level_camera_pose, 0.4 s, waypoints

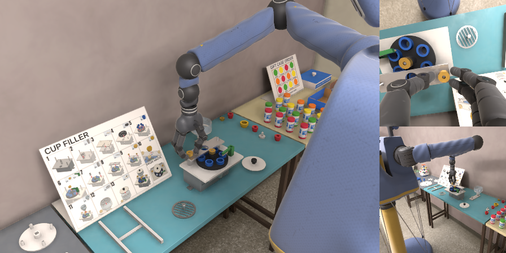R -9 790 1116, 0 100 0, -87 0 -50, 32, tips 0 -28 176, 15 26 178, -15 26 178. Base. Camera 961, -1 52 86, 100 1 0
R498697529500600500413500450032t500500500i500500500m500500500 B500500500

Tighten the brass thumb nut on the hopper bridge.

R497698529500600500472500404032t500501500m500501500
